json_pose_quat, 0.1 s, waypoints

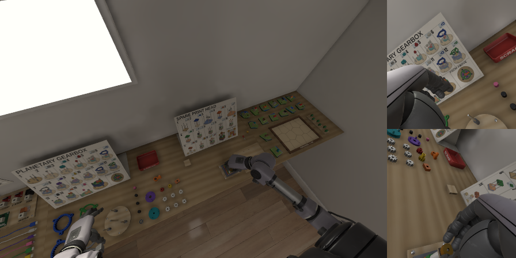R 318 -333 107, 0 -1 -100, 75 66 -1, 14, tips 14 32 125, 22 63 126, 5 59 125, -12 43 56, -28 39 51. L 369 319 220, 0 0 -100, -100 0 0, 96, tips 15 12 123, 26 -105 124, 5 -106 125, -16 -106 122, -40 -102 103. Base. Head -28 58. Camera 221 -33 910, 47 -25 -85, -47 -88 0
{"right": {"position": [0.318, -0.333, 0.107], "rotation": [0.002, 0.414, 0.910, -0.007], "gripper": 0.014, "thumb": [0.014, 0.032, 0.125], "index": [0.022, 0.063, 0.126], "middle": [0.005, 0.059, 0.125], "ring": [-0.012, 0.043, 0.056], "little": [-0.028, 0.039, 0.051]}, "left": {"position": [0.369, 0.319, 0.220], "rotation": [0.000, 0.707, -0.707, 0.000], "gripper": 0.096, "thumb": [0.015, 0.012, 0.123], "index": [0.026, -0.105, 0.124], "middle": [0.005, -0.106, 0.125], "ring": [-0.016, -0.106, 0.122], "little": [-0.040, -0.102, 0.103]}, "base": [0.000, 0.000, 0.000], "head": [-0.488, 1.013]}

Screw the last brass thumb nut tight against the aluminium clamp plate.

{"right": {"position": [0.319, -0.332, 0.107], "rotation": [-0.002, 0.277, 0.961, -0.002], "gripper": 0.017, "thumb": [0.014, 0.030, 0.124], "index": [0.022, 0.065, 0.126], "middle": [0.005, 0.062, 0.125], "ring": [-0.012, 0.042, 0.056], "little": [-0.027, 0.040, 0.051]}, "left": {"position": [0.369, 0.320, 0.220]}, "head": [-0.482, 1.014]}
